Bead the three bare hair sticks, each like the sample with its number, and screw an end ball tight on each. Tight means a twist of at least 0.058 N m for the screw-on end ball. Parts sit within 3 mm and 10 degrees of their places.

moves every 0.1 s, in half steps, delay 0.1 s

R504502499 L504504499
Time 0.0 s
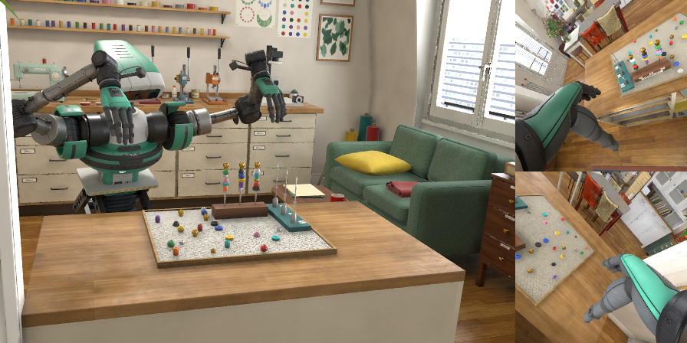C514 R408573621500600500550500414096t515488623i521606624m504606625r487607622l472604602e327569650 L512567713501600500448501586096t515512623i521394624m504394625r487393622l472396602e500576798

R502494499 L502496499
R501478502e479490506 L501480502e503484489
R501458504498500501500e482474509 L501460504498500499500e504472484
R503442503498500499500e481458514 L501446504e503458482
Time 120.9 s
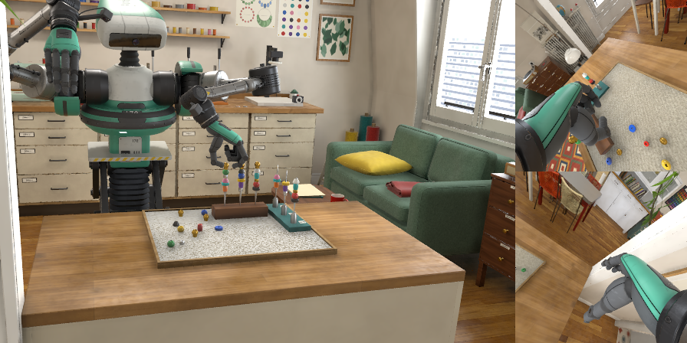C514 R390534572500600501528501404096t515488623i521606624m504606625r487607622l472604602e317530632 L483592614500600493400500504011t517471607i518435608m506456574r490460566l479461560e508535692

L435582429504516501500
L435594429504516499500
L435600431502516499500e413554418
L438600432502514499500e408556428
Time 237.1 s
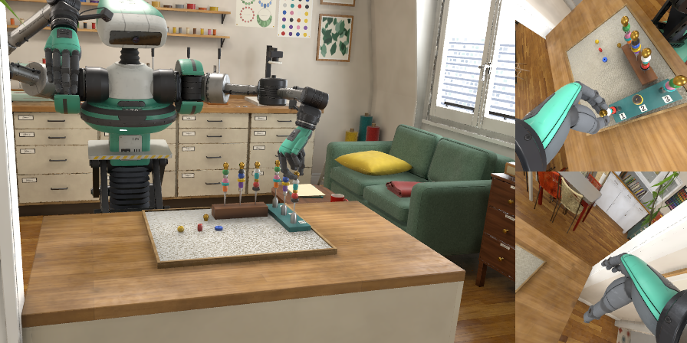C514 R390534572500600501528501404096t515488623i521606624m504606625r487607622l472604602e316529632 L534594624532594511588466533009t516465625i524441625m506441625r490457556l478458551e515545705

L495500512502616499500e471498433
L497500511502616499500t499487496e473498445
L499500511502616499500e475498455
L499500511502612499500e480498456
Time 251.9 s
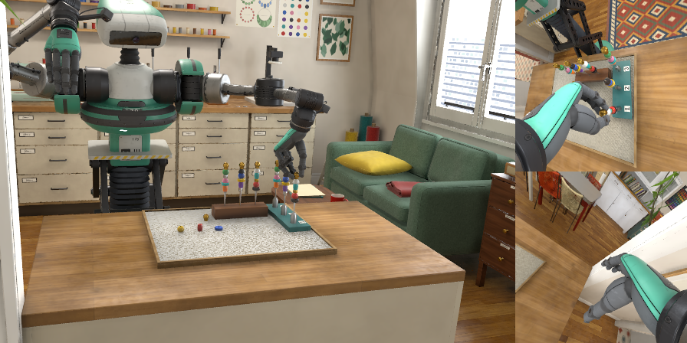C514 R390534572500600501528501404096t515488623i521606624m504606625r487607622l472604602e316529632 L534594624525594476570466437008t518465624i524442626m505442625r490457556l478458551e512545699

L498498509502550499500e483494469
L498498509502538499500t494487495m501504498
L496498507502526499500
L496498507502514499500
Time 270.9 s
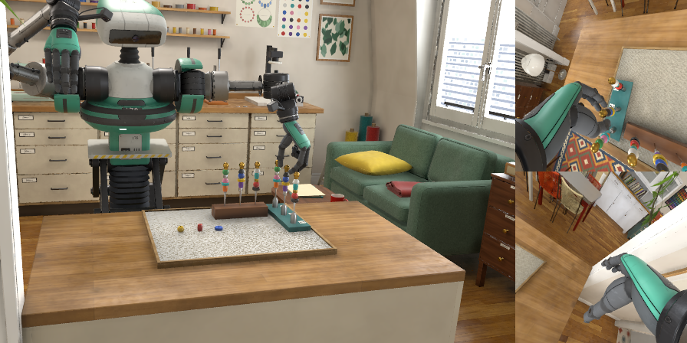C514 R390534572500600501528501404096t515488623i521606624m504606625r487607622l472604602e316529632 L528594641468594510411466531024t515473624i524433625m506433625r490460566l479460559e520543734

L499502511502394501500
Re517502495 L498500507501394502500e496480439
L496502507500394500500
L498500507500392500500
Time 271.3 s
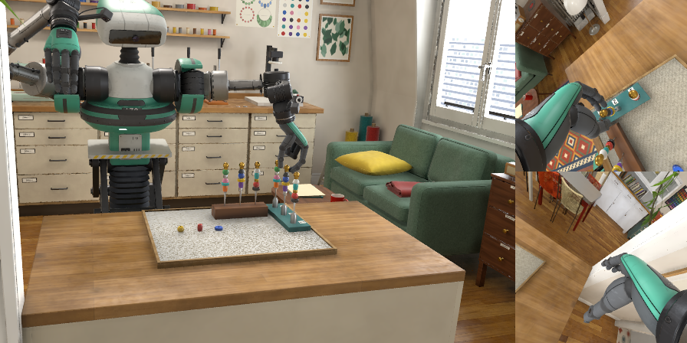C514 R390534572500600501528501404096t515488623i521606624m504606625r487607622l472604602e316529632 L528594641469594486414465464024t515473624i524433625m506433625r490460566l479460559e519541728

L496500507502396501500t500498500i500503500m500503500
L496500507501416502500t500495500i500505500m500505500
L496502507500442500500i500505500m500505500
L497502505500470500500t500496500i500505500m500506500
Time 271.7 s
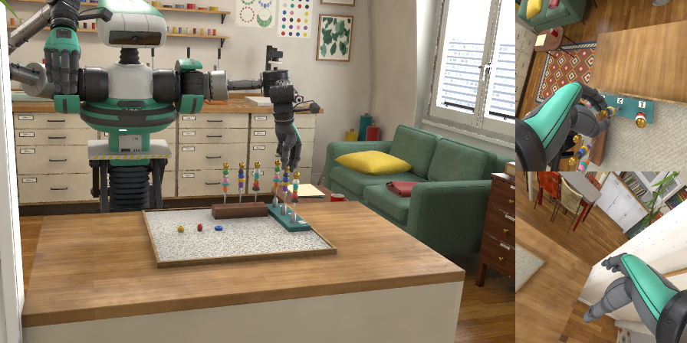C514 R390534572500600501528501404096t515488623i521606624m504606625r487607622l472604602e316529632 L528594641485594469457465417020t515471624i524436626m506436626r490460566l479460559e519540723

L499502504500492500500t500496500i500505500m500506500
L499500502500504500500i500505500m500506500
L499500502500506500500t500501500i500506500m500500499
L499500502500506500500t500497499i499502499m500503498
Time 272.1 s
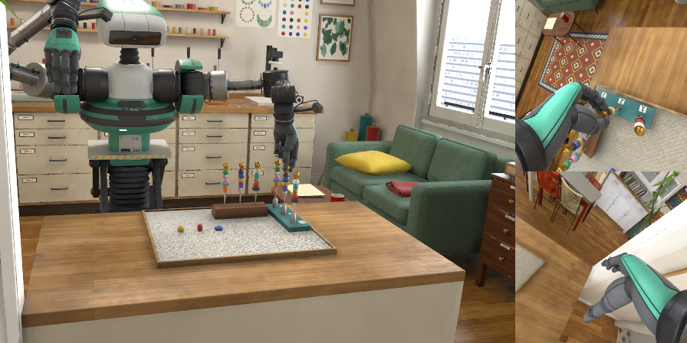C514 R390534572500600501528501404096t515488623i521606624m504606625r487607622l472604602e316529632 L528594642489594467467465412012t515467625i524441626m506441626r490460566l479460559e519540722

Re519502493 L499502502500508500500t500493498i499504498m500505497r500499499l500500499e495490474
L501500502500524500500t501489497i498504498m500507498r500500497l500500497
L501500502500544500500t501492497m500505498l501500497
L502500501500576500500t500493498r500500497
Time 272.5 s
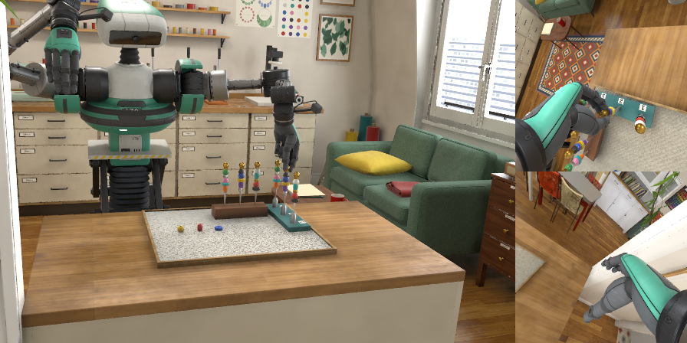C514 R390534572500600501528501404096t515488623i521606624m504606625r487607622l472604602e317529632 L528594641486594469460466415010t515466624i524441626m507441626r490460565l478460558e519539722

L502500499500600500500r500500497l501499498
L501500498500614500500t500492498m499506498r500500497l500500498
L501500496500618500500t500491498i500505498r500500497l500500498
Re517502495 L499500496499618498500t501490497i499506498m499507497r500500497l500500498e500500508
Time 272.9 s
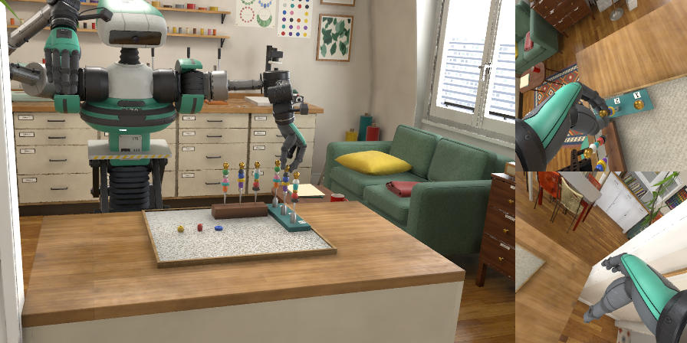C514 R390534572500600501528501404096t515488623i521606624m504606625r487607622l472604602e316529632 L528594641470594483418466455010t515466624i523441626m506441626r490460561l479460555e519541727

L497500497498618499500t501489497m500506497l500499498
L497498497498618501500r500499498l500499498
L495498497500618500500t501490497
L493500498499618498500
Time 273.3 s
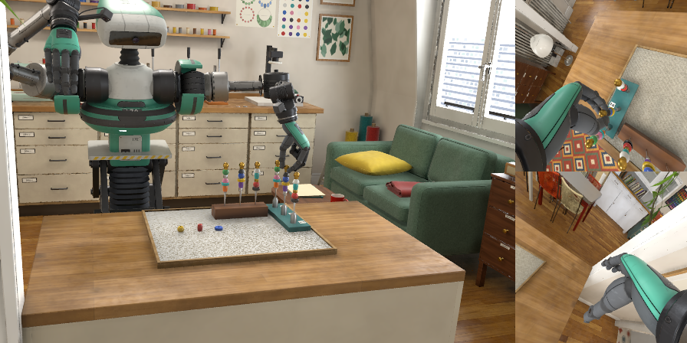C514 R390534572500600501528501404096t515488623i521606624m504606625r487607622l472604602e316529632 L528594641467594510411466530009t515466624i523442626m506442626r490460558l479459552e520543733

L493500498498618499500r499499499l500499499
L492498500498618501500e502492477
L492498500500618500500e502490468
L492500502500618500500r500499499e501488460
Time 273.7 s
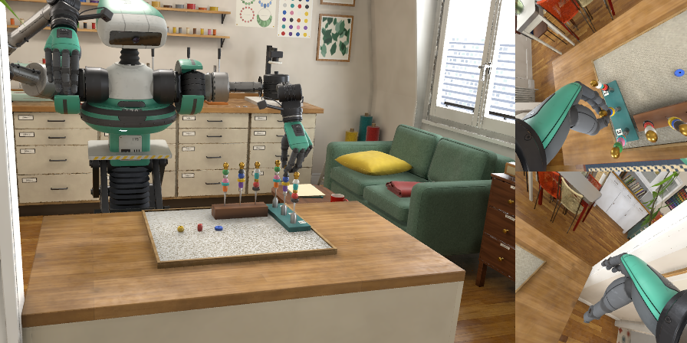C514 R390534572500600501528501404096t515488623i521606624m504606625r487607622l472604602e316529632 L528594641486594531461466586009t515466624i523442625m506442626r490459557l478458551e520544736

L491500505498618501500e502490454
L491498505498618501500e501490450
L491500507499618498500e501490442
L494500508499618498500e498490440
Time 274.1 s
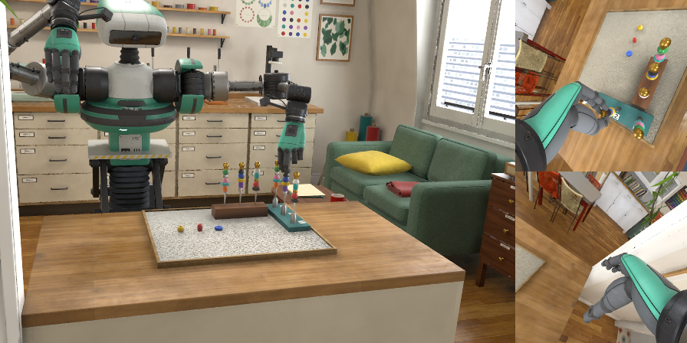C514 R390534572500600501528501404096t515488623i521606624m504606625r487607622l472604602e316529632 L528594641513594531536466587009t515466624i523442625m506442625r490458556l478458551e520543732

L494498508500618500500e495488437
L494498510500618500500e495488435
L496500509500618500500e495488435
L496500509500620500500
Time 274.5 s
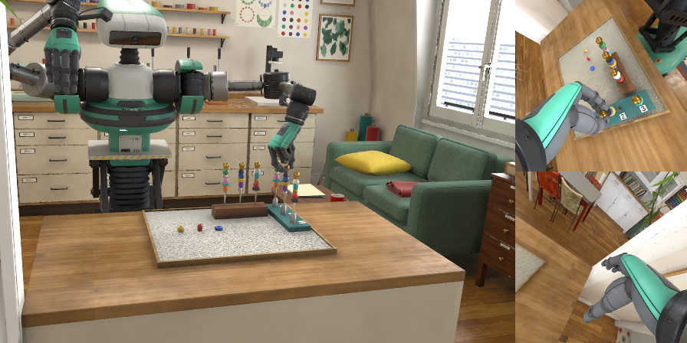C514 R390534572500600501528501404096t515488623i521606624m504606625r487607622l472604602e316529632 L528594641532594511588466533009t516466624i523442625m506442625r490458556l478458551e519541726

L499498511502620499500
L501500510502618499500
L503500510501618498500t499489497m500505498r500499499e493492452
L502498508501618498500e491490459
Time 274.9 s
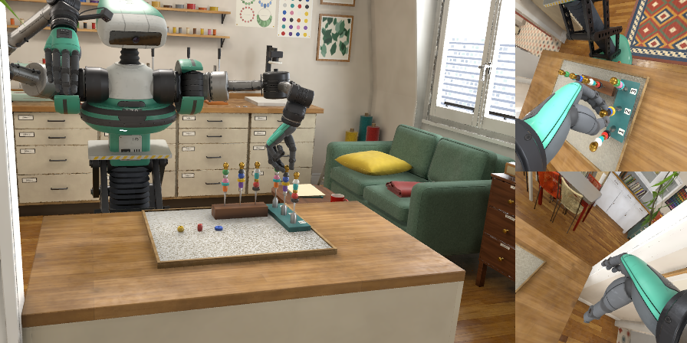C514 R390534572500600501528501404096t515488623i521606624m504606625r487607622l472604602e316529632 L528594641530594483584466458009t516466624i523442626m506442625r490458556l478458551e519541720

L504498507501614498500e494490464
L502500506502592499500
L502500506502566499500
L499500504501536498500
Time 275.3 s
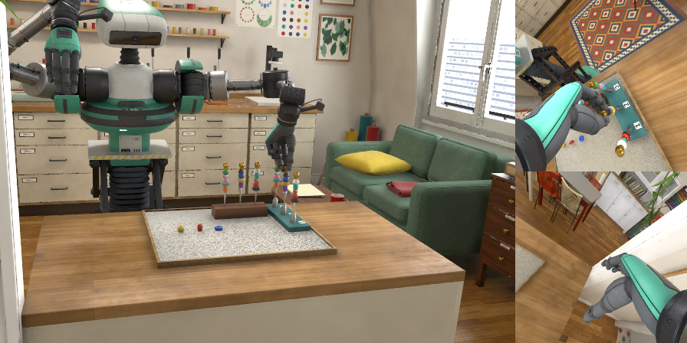C514 R390534572500600501528501404096t515488623i521606624m504606625r487607622l472604602e316529632 L528594641511594467532465412009t516466624i523441626m506442626r490457556l478458551e519540719

L499500504
hold
hold
L499500504500496500500t499495499i500503499m500503499
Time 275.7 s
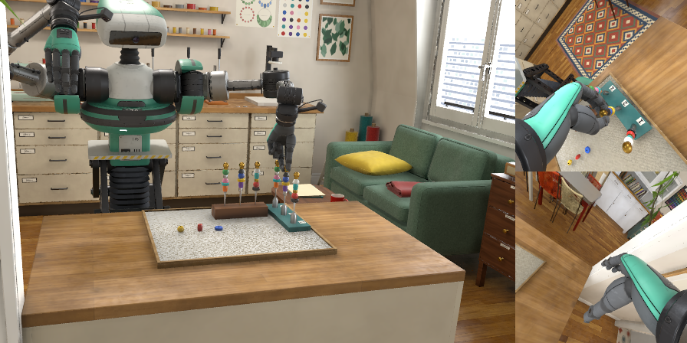C514 R390534572500600501528501404096t515488623i521606624m504606625r487607622l472604602e316529632 L528594641506594466517465408009t516466624i523441626m506442626r490457556l478458551e519540719

L499500504500494500500t501500500i500500501m500501500
L497500505500492500500t500501500i500499500m500499500
L497500505500490500500t500502500i499498500m500498500
L497500503500476500500i500498499m500498499
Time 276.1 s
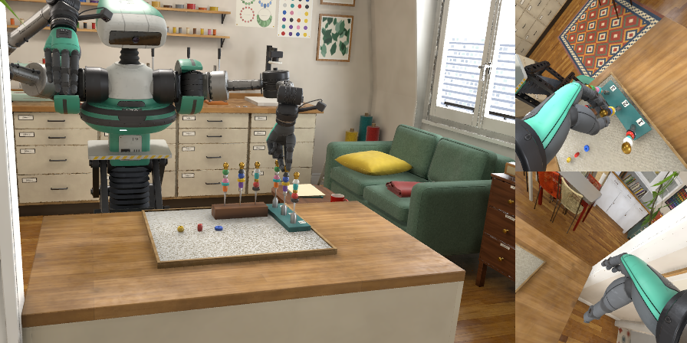C514 R390534572500600501528501404096t515488623i521606624m504606625r487607622l472604602e316529632 L528594641508594466521465409012t516467625i524440626m506440626r490457556l478458551e519540719

L497500503500454500500t500502500i500497500m500497500
L495502504500424500500t500505500i500493500m500494500r500501504l501502502
L494502502500400500500i500494500m500495500l501503503e496498472
L496500499500386500500i500497499r500502507l500502505
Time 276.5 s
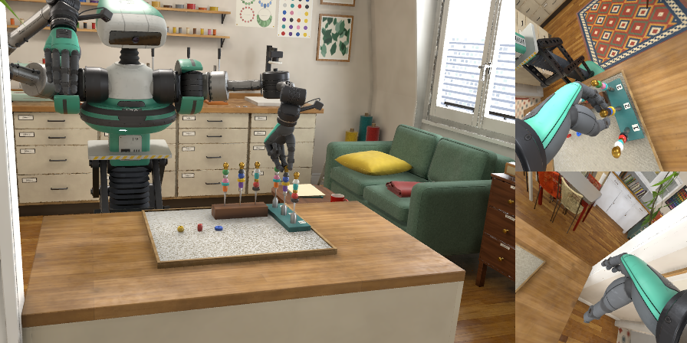C514 R390534572500600501528501404096t515488623i521606624m504606625r487607622l472604602e316529632 L528594641520594471554465424021t516471625i524435626m506436626r490458557l479459552e519540719

L496500499500382500500t499501500
L496500499498382501500r500500504l500500502e501500496
L496500499498382501500r500500502l501500502
L498500499498382501500r500500502
